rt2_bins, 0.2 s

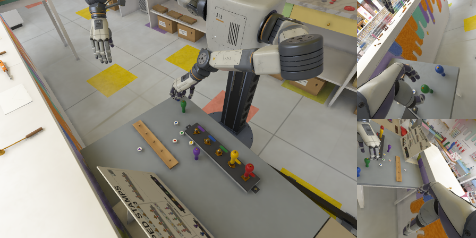R 541 -320 1112, 0 0 -100, 65 76 0, 96, tips 15 -12 123, 21 106 124, 4 106 125, -13 107 122, -28 104 102. L 416 3 965, -1 0 -100, -68 73 1, 42, tips 15 -18 124, 23 -75 125, 6 -75 125, -10 -40 66, -22 -39 60. Base. Camera 885 500 1638, -42 -48 -77, -71 70 -5

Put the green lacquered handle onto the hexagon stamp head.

0 128 128 128 128 128 128 0 128 128 128 128 128 128 128 128 128 128 128 128 128 128 128 128 128 126 127 128 130 142 128 128 128 128 128 128 128 128 128 128 128 128 128 128 128 128 128 128
